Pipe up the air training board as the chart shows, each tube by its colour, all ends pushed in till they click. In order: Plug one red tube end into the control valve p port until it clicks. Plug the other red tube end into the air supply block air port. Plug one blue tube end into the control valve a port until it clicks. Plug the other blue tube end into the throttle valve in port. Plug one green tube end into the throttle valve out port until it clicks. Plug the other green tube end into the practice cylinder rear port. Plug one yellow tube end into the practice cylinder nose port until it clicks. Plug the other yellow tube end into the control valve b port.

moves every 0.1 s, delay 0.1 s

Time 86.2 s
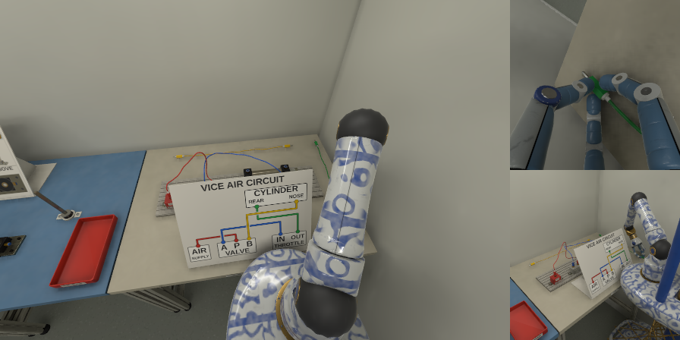C550 R590680329505573432494568573008t500491646i512506646m487506646e556570333 E492550

hold
R500497500
R500492500i492498497m508498497
R500487500i494499497
R500483500t500502499i493498497m507498497
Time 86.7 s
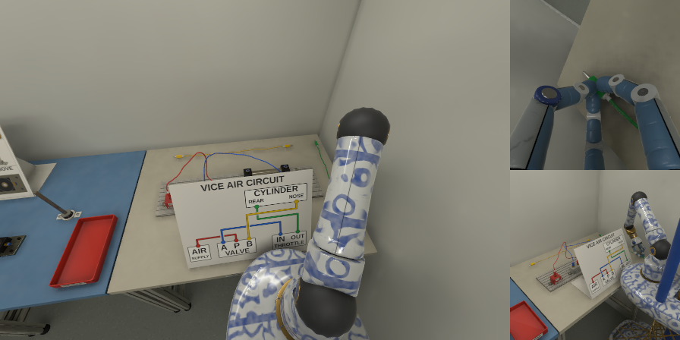C550 R590677329505574433494568573003t500494644i511504646m489504645e555567332 E492550

R500480499499500500500t500503498i492497496m508497496
R500480499i491497495m509497495
R500487500t500504498i490496495m510496495
R500495500t500504498i489496494m511496494
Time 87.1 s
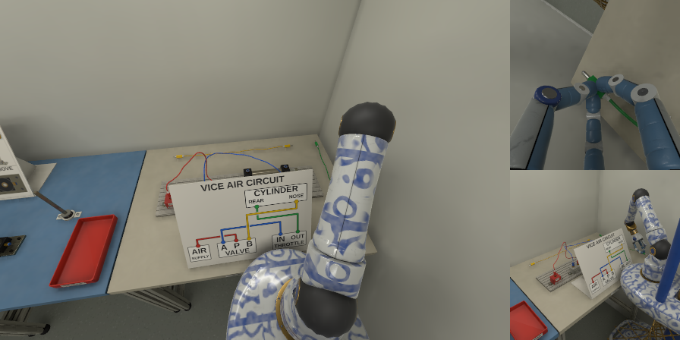C550 R590670329505573432494568573003t500495644i511504645m489504645e554563329 E492550

Rt500505497i488496493m512496493
Rt500506497i487495493m513495493
Ri486494492m514495492
Rt500507496i485494491m515494491
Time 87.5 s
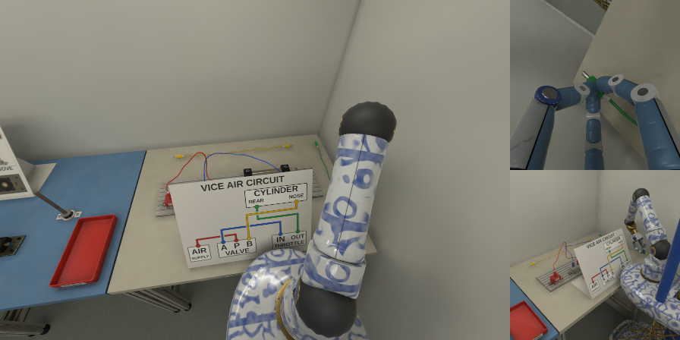C550 R590670329505573432494568573002t500495644i511504645m489504645e554563329 E492550

R499496501501499502500t500508495i484493490m516493490
R495484504502495509500i483493490m517493490
R489475508503490517500t500509495i482492489m518492489
R483472513504486524500i481492488
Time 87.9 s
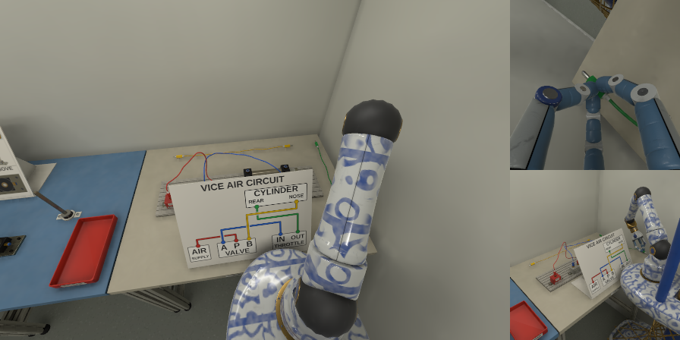C550 R588664331501575434480564574001t500496643i511504645m489504645e555559325 E492550

R479473517506483528500
R478477518507482529500m519492488
R478480517508482529500
R478482517510482529500
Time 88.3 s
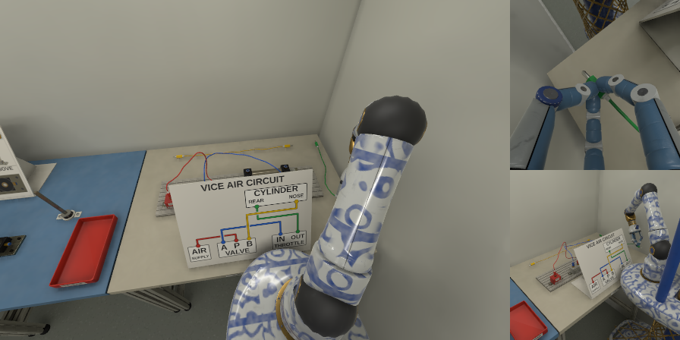C550 R578653339485579440437539568001t500496643i510504645m489504645e558554319 E492550

R479485516511482529500
R479487516512482528500
R479488517513482527500
R478488517515482527500
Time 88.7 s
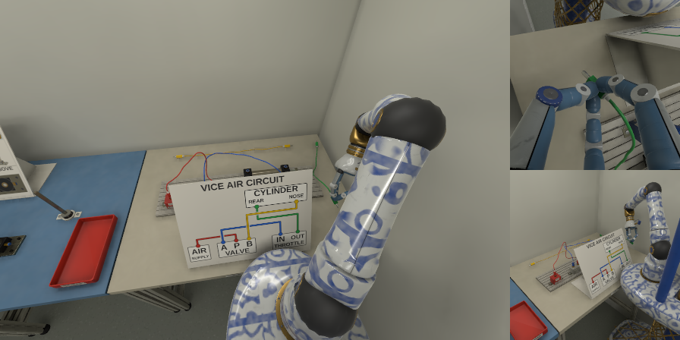C550 R568647346467579448413496549001t500496643i510504645m489504645e563553316 E492550

R478489517516482526500
R478490518517482526500
R476491519518483525500
R475492519519483525500
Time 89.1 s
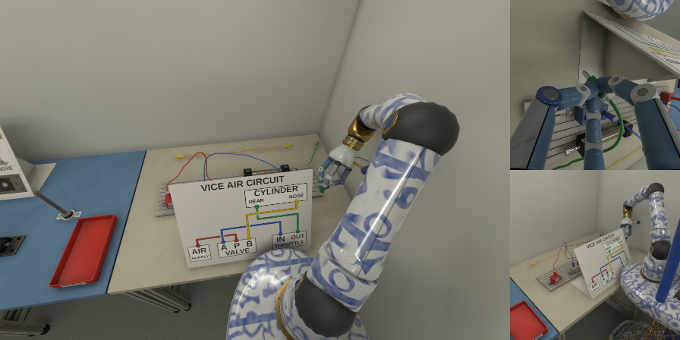C550 R559643353453576455412458522001t500496643i510504645m489504645e566554315 E492550

R474494520519484524500
R473498522519486521500
R474504520518488519500
R479512515516491515500
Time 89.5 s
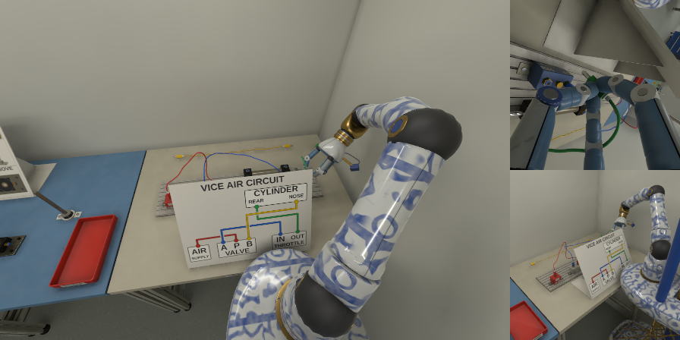C550 R546641362438569462430430486001t500496643i510504645m489504645e571558316 E492550

R487515510511494510500
R494509505505497505500
R498503502502500502500
hold
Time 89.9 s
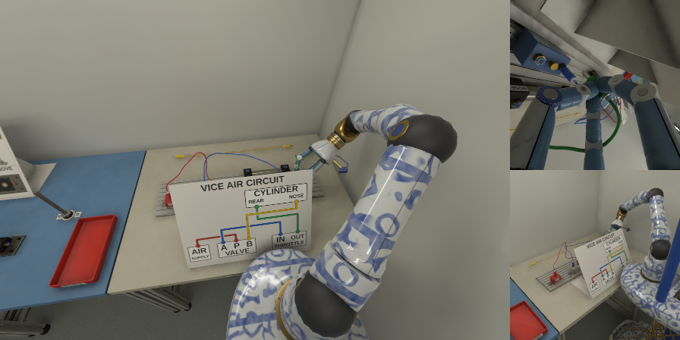C550 R541645366432565466441424471001t500496643i510504645m489504645e574563318 E492550

hold
hold
hold
hold
R503510508500500499500
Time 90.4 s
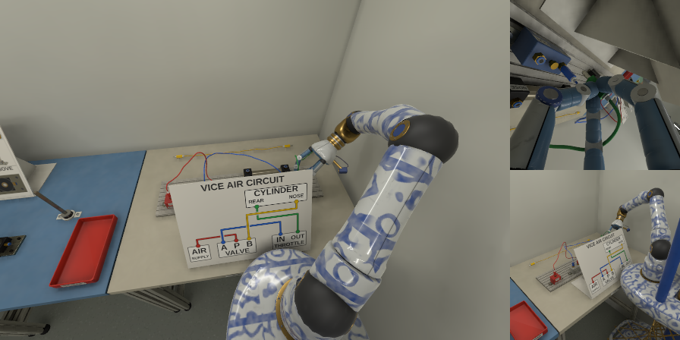C550 R541645366432565466441424471001t500496643i510504645m489504645e574563318 E492550

R505519516501500499500
R504521518501500499500
R503518514501500498500
R502514508502500498500
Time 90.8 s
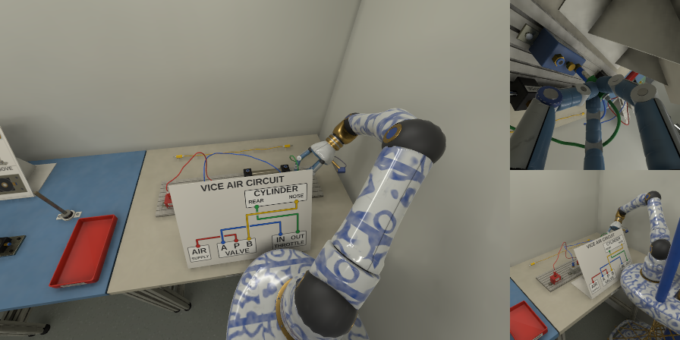C550 R543652371433566467441425471001t500496643i510504645m489504645e575569323 E492550

R501510504
R501505501501500499500
hold
hold
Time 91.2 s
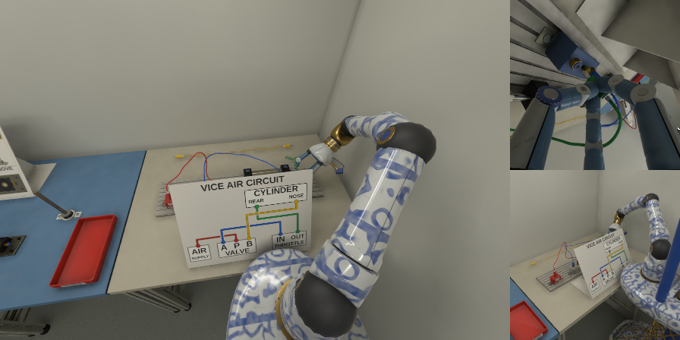C550 R544656374434568468439427470001t500496643i510504645m489504645e576572325 E492550

R501503500
R502505500
R500505500
R498505500
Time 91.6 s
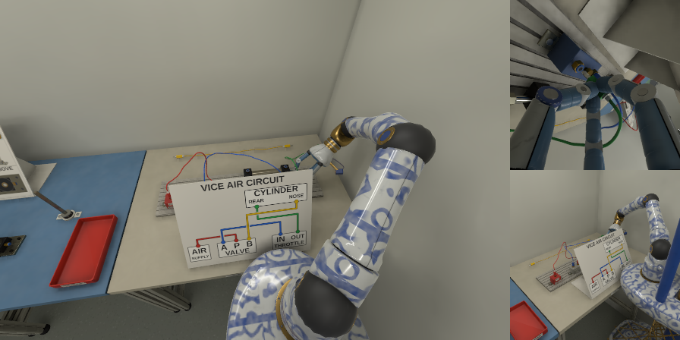C550 R544658374434568468439427469001t500496643i510504645m489504645e576573326 E492550

R498505500
R498505500
R499504500
R501504500
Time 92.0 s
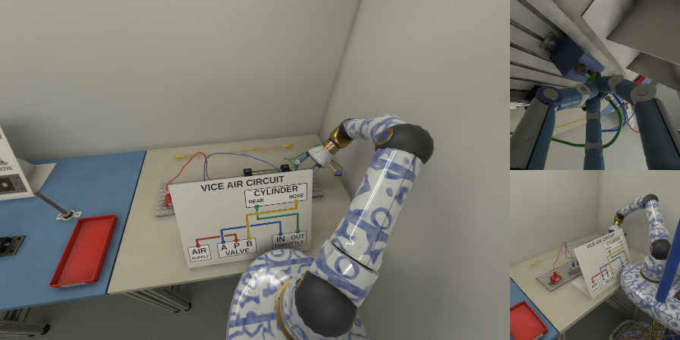C550 R543660374434568468439427469001t500496643i510504645m489504645e576574326 E492550

R501506500
R501506500t500508495
hold
hold
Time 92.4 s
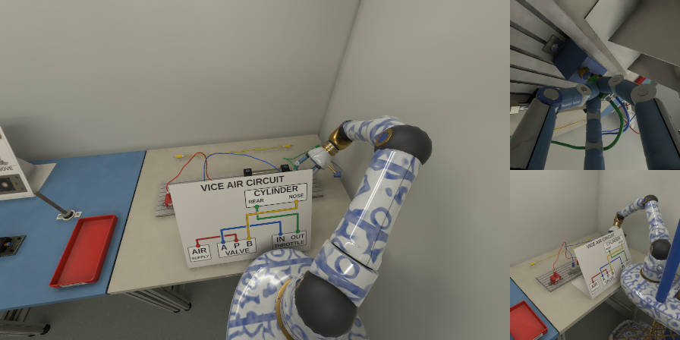C550 R543662374434568468439427469001t500497643i510504645m489504645e576575327 E492550

hold
Rt500506496i484493490m516493490
R500499500500499498500t500496500i493498496m507498496
R499498499503500493500t500486503i504504500m496504500
R497496498507500487500t500483503i508507501m492507501
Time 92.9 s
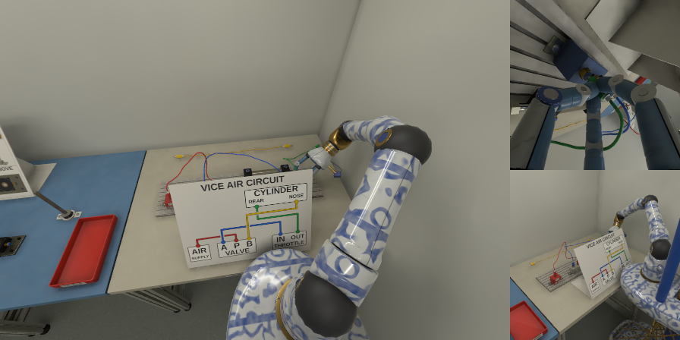C550 R543662374436570468438428469003t500494643i511504645m489504645e575572326 E492550

R495493497511500478500i509508502m492507502
R493490498514500472500t500494501i506504502m493506502
R492488497515500469500i502501501m498502501
R493488497515500469500
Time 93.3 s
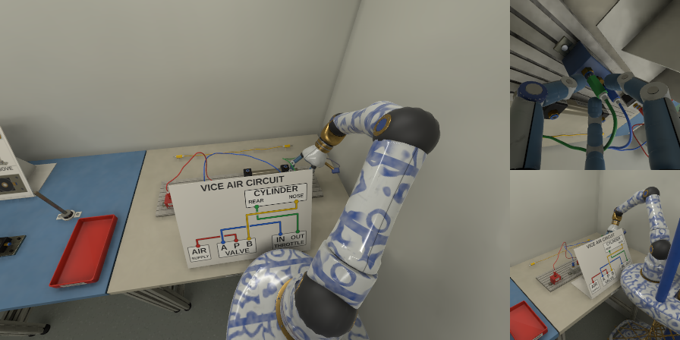C550 R542659373464591482418459459027t500479646i519511647m481511647e560553317 E492550

R493488498513500473500m501499500
R494490498510500479500
R497494499506500488500
hold
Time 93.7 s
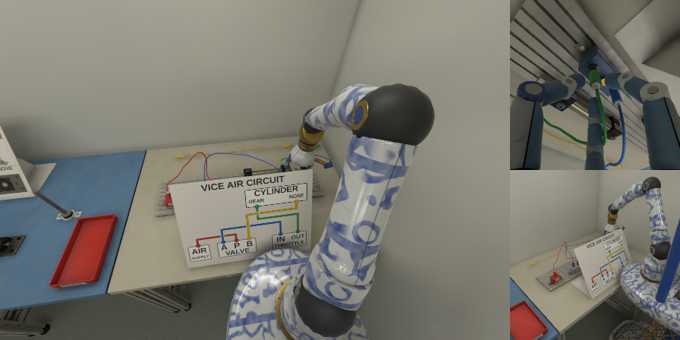C550 R541656373496600498411495455027t500479647i519511647m482511647e547544309 E492550

hold
hold
hold
hold
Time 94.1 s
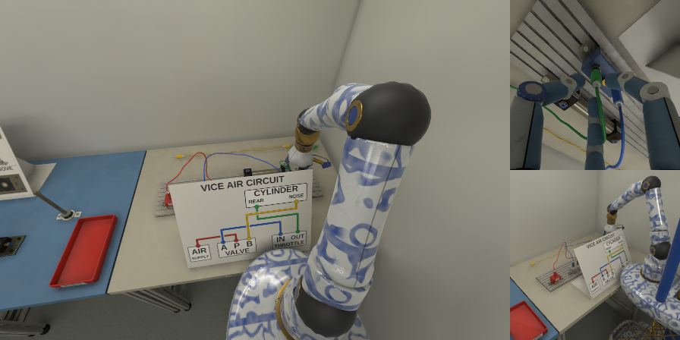C550 R541655373499600500411500455027t500479647i519511647m482510647e545543308 E492550

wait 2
R499500499t500504500i495497500m504498500
R498501499t500505500m505497500
Rt500505500i495497500m505497500
Rt500505500i494497500m505497500
Rt500505500i495497500m505497500
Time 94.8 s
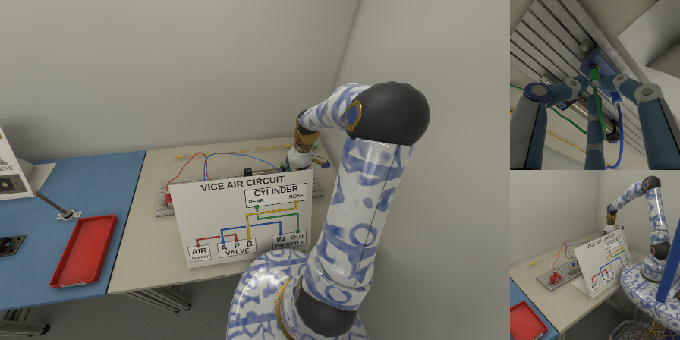C550 R540656373500600500411500455016t500484647i514508647m486508647e545543308 E492550

Rt500505500i494497499m505497499
R500501500t500505500i494497499m505497499
Rt500505500i495497500m505497500
R501503500t500505500i499500500m504498500
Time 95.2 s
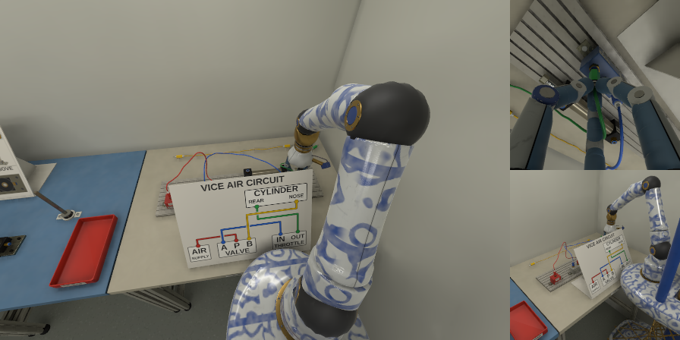C550 R540656373499600500411500455002t500490647i508505647m492504647e545543308 E492550

R501505500t500503498i495497497m504498498
R500508499t500510495i486492492m512493493
R500510499t500516491i479487486m519489487
R500510500t500518490i477486484m521488485
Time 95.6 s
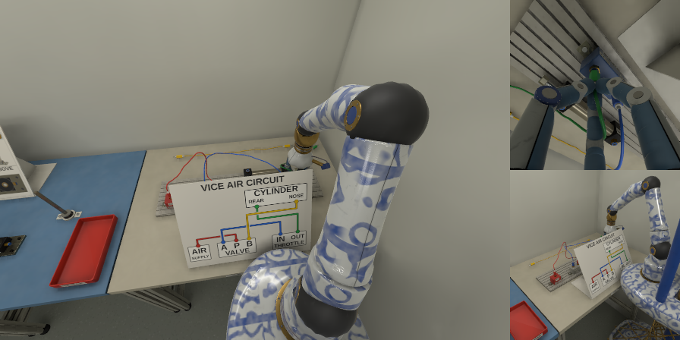C550 R540657373500600500411500455001t500491647i507505647m493504647e545544309 E492550

R500511500
R500510500
hold
R500510500
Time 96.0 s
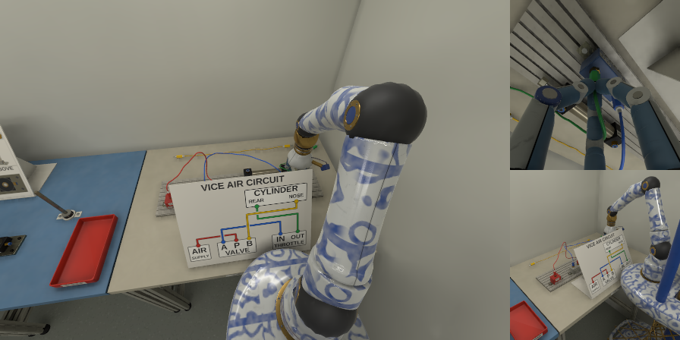C550 R540658373500600501411500455001t500492647i507505647m493504647e545544310 E492550

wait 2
R500505500t500514492i481488487m518490488
R500499500t500502496i494496494m505497494
R500488500t500488499i510505499m490506499
R501474501501499499500t500483500i515509500m485510500
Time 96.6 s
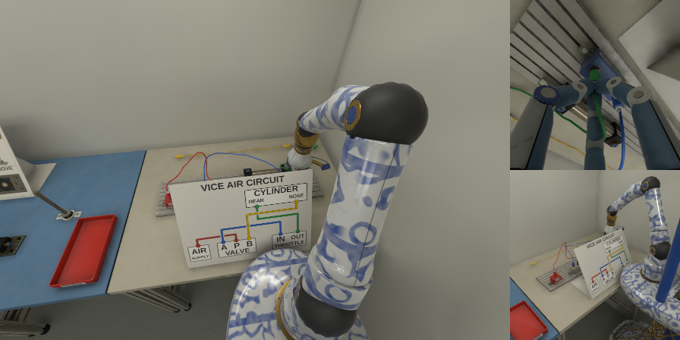C550 R540656372499600500411499455004t500489645i508505645m492504645e545543308 E492550

R505459509505494497500t500483502i517510502m483511502
R511456520509489495500t500492501i510506501m487508501
R519468535513484491500i503502500m495503500
R525483548516480488500m500500501
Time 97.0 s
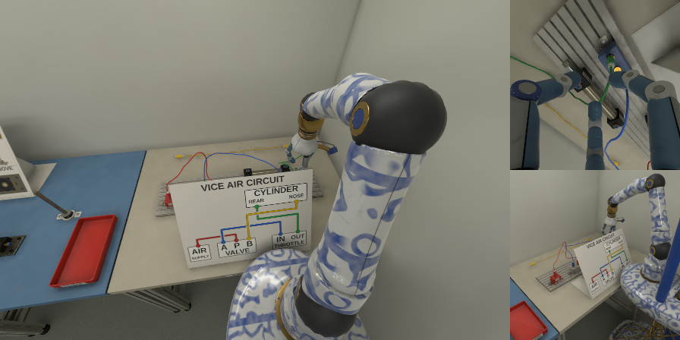C550 R546640382507599513419513443039t500473647i523514647m475515646e544540302 E492550

R528496553517478485500m502499500
R530503555517478483500m502499500
R528509553516480483500
R527515552515482483500
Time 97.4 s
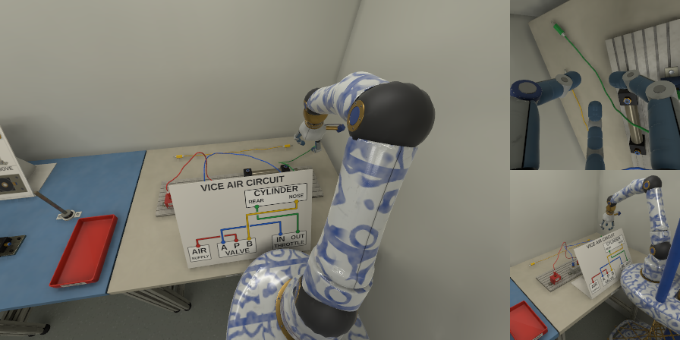C550 R557639403518591536443540428037t500473647i523514646m477514646e545543307 E492550

R527521552512486486500
R526526550508492491500
R524533544504496495500
R520537536
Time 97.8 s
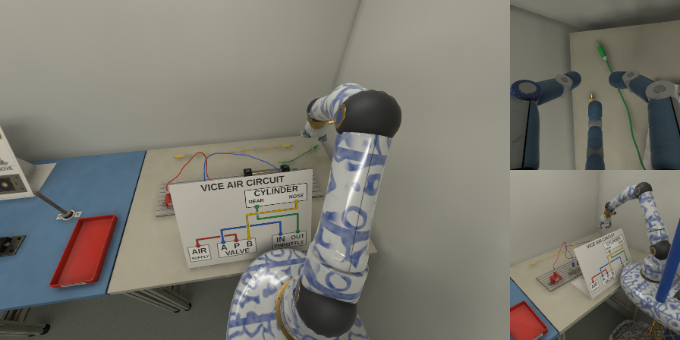C550 R568648425525582552464557426037t500473647i523514646m477514646e547553321 E492550

R513535524
R506530514
R502518506
hold
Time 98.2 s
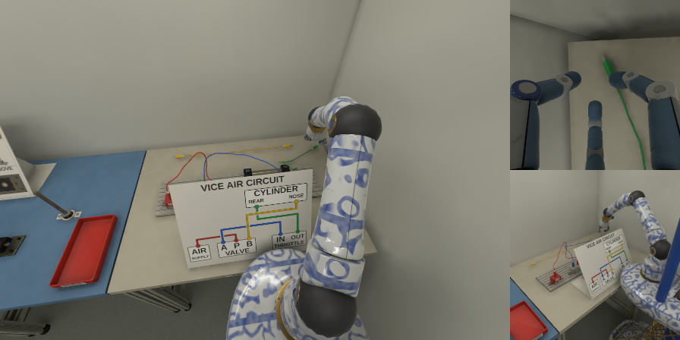C550 R573662435525581552465558427037t500473647i523514646m477514646e551568333 E492550

hold
hold
R500505502501505500500e485504506
R501509504502510499500e475509511
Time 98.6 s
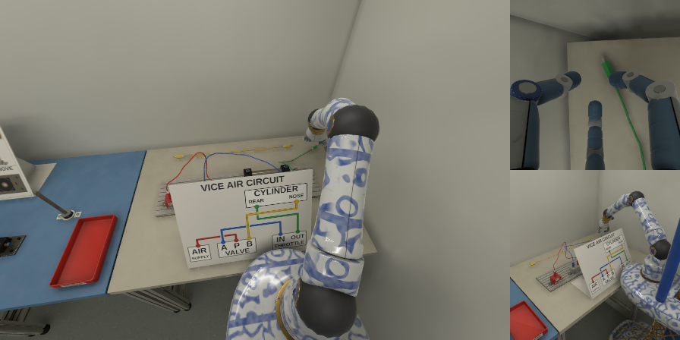C550 R573663435527581552463559428037t500473647i523514646m477514646e548568334 E492550

R500511506503512498500e473513513
R501512506503513497500e473516513
R502513506503514497500
R501514506503514497500
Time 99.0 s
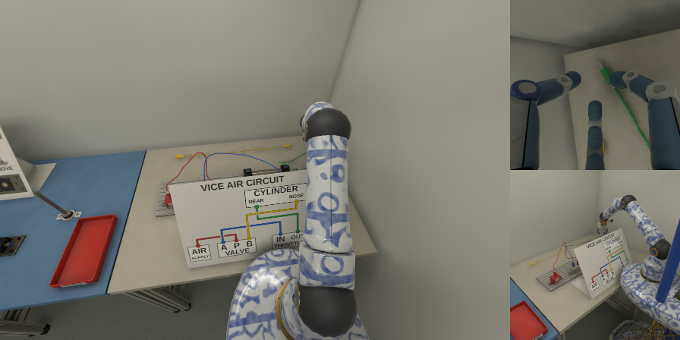C550 R575669437539578549452563439037t500473647i523514646m477514646e537575340 E492550

R501514505503514497500
R501514504503514497500
R500514504503511497500
R500513503502508498500
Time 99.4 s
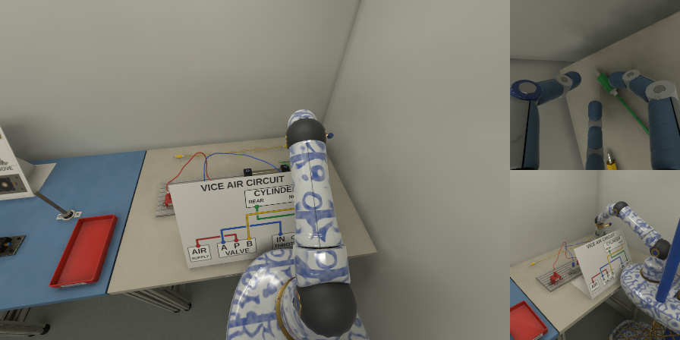C550 R575675439551574544444567452037t500473647i523514646m477514646e529585344 E492550

R500512502
R501511501
hold
R500502500
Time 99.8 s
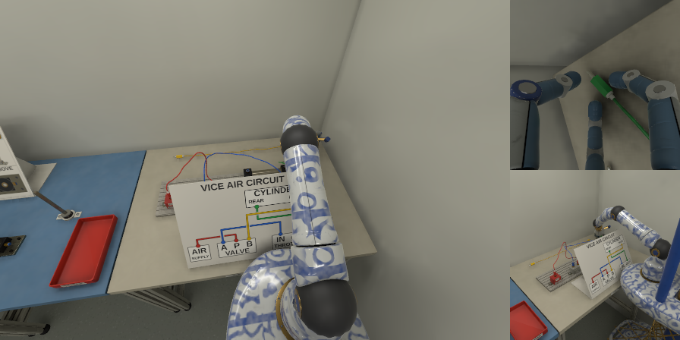C550 R576679440553573542443568454037t500473647i523514646m477514646e528589346 E492550

hold
R500500499500501500500
hold
hold
R500502500t500503500i498499500m502499500
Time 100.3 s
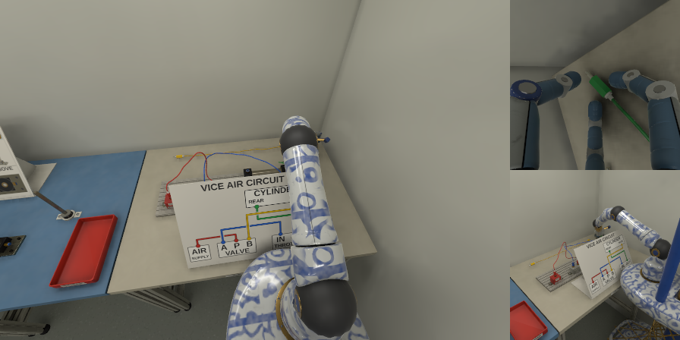C550 R576679440554573542442568455037t500473647i523514646m477514646e528589346 E492550

R500503500t500505500i496497500m504498500
R500503500t500505500m504498500
R500502500t500505500i496498500m504498500
R500502500t500505500i496498500m504498500
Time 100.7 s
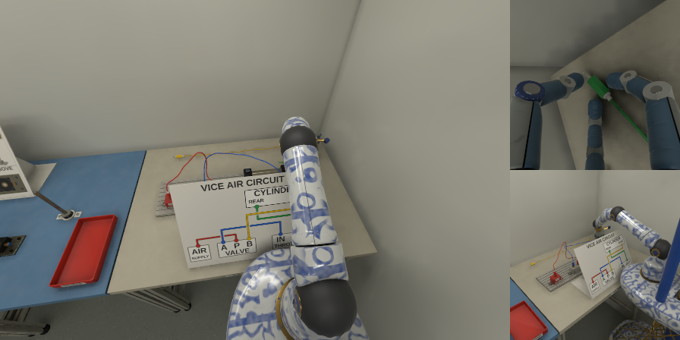C550 R576680440554573542442568455029t500478647i520511646m480511646e528590346 E492550

Rt500505500i496498500
R500501500t500505500i496498500m503498500
R500501500t500505500i496498501m503499501
Rt500505500i496498501m503499501
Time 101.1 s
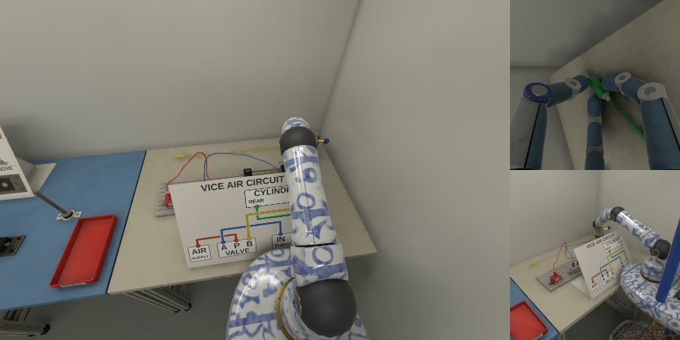C550 R576680440554573542442568455018t500484647i515508646m484509646e528591346 E492550

Rt500505500i496498500m504499500
Rt500505500i500501500m500501500
Rt500505500
hold
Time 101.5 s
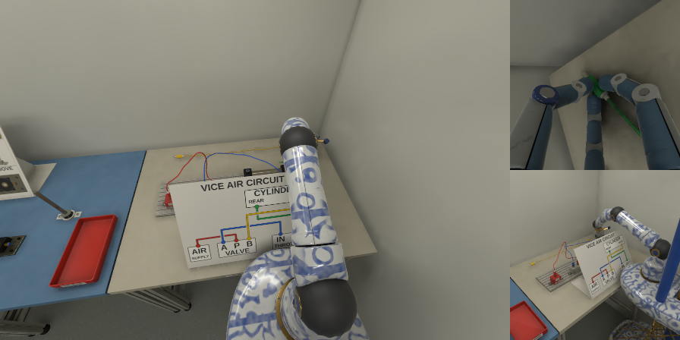C550 R576681440554573542442568455011t500490647i513506647m486507647e528591346 E492550

Rt500505497i490495495m510496496
Ri489495495
hold
Rt500504498i492498498
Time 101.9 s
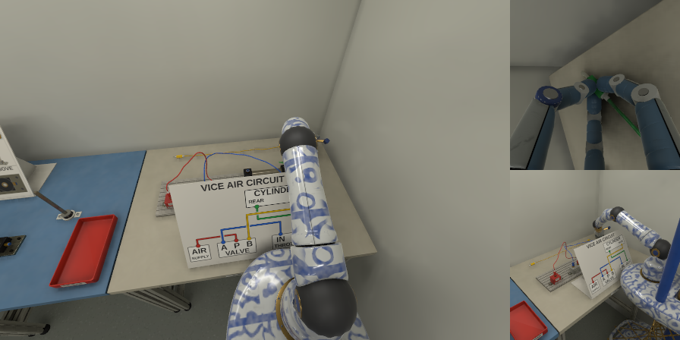C550 R576681440554573542442568455006t500493646i511504646m487506646e528591346 E492550

R500497500i493499498
R500492500
R501487500i493498496
R501483500i492497496m507498497
R500479500t500503498i491496495m508497496
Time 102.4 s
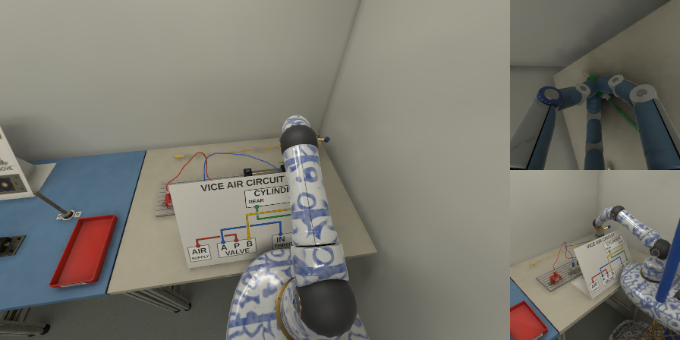C550 R576677440554573542442568455003t500495645i510504646m489505646e528588345 E492550

R500479500t500504498i490496495m509496496
R500486500t500505497i489495494m510496495
Rt500506497i488495493m511496494
Ri487494492m513495493
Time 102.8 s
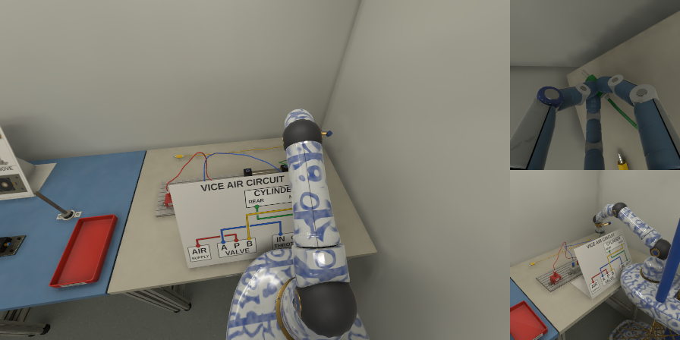C550 R575670440554573542442568455002t500496644i510504646m489504646e529584344 E492550

Rt500507496i486494491
Ri485493491m515494492
Rt500508495i484493490m516494491
R498496498t500509494i483492489m516493490
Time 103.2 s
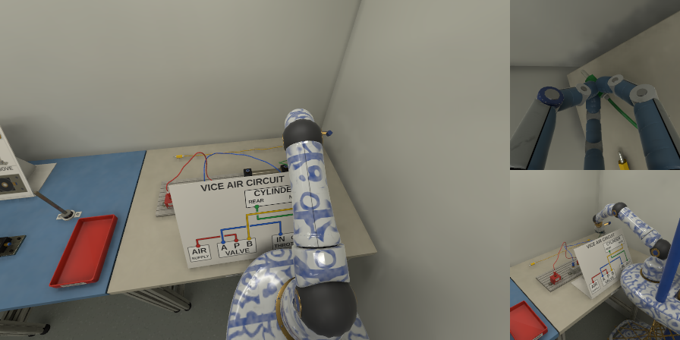C550 R576670440554573542442568455002t500496644i510504646m489504646e529584344 E492550

R491485495i482492488m517492489
R480474490t500510494i481491488m518492489
R465469482i480491487m519492488
R454468476499500501500
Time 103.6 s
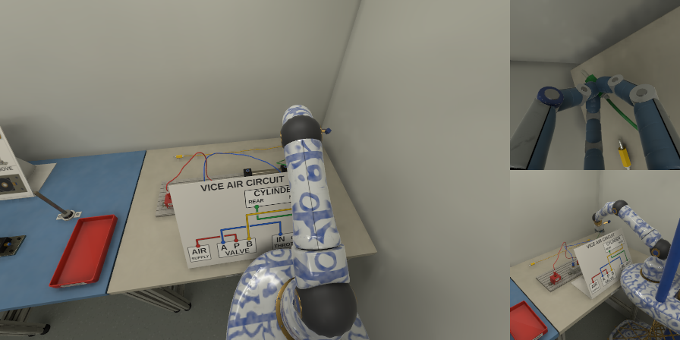C550 R569662436554573542442568455001t500497644i510504646m489504646e524574338 E492550

R448470473495500505500
R447473473490501511500
R451478475484501520500
R453480476478500527500
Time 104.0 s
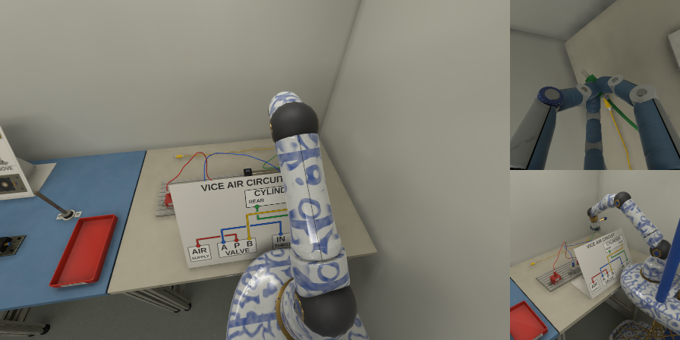C550 R547650425545582535435557450001t500497644i510504646m489504646e523562330 E492550

R456482478476499530500
R458486480476499531500
R460489481476500531500
R461490481476500532500
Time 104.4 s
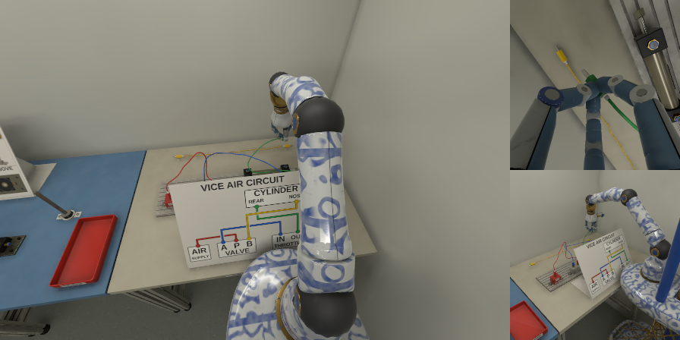C550 R529644416511599508422514439001t500497644i510504646m489504646e532563332 E492550

R461493481476499531500
R460495480476499531500
R458499479477500529500
R460504479480500526500
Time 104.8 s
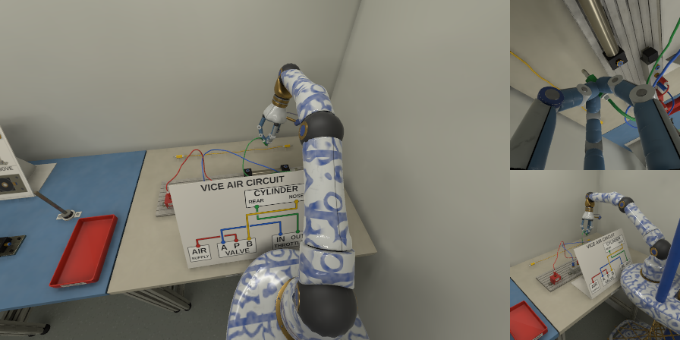C550 R510640406468591474429459443001t500497644i510504646m489504646e538579341 E492550

R469512483485500520500
R479515489490500514500
R490510494494500508500
hold
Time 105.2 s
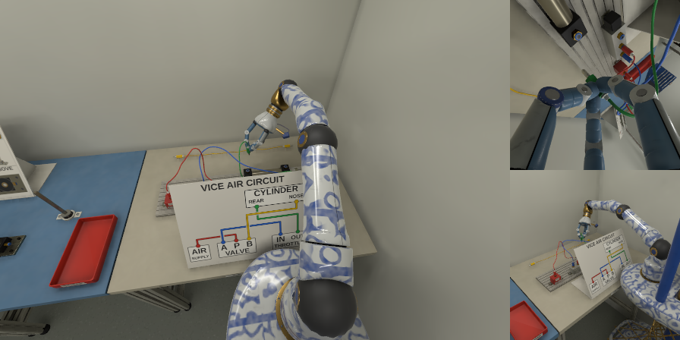C550 R496644399444570456445429456001t500497644i510504646m489504646e540590346 E492550

hold
R500500500
hold
hold
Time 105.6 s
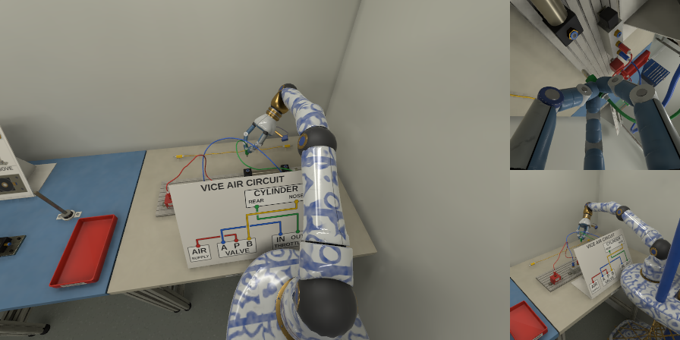C550 R495645398442568455447427457001t500497644i510504646m489504646e540592346 E492550

hold
hold
hold
hold
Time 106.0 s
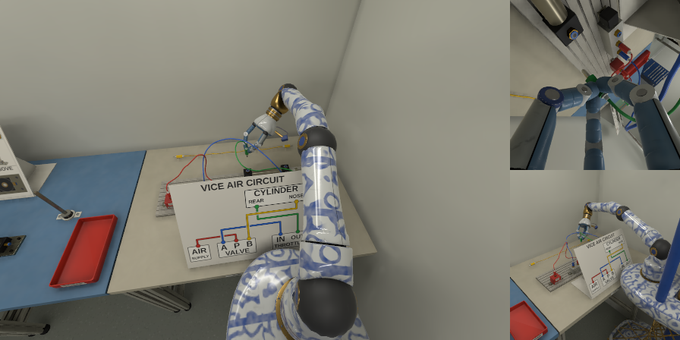C550 R495645398442568455447427457001t500497644i510504646m489504646e540592346 E492550

hold
R500501499
R500510493501499500500
R501519486
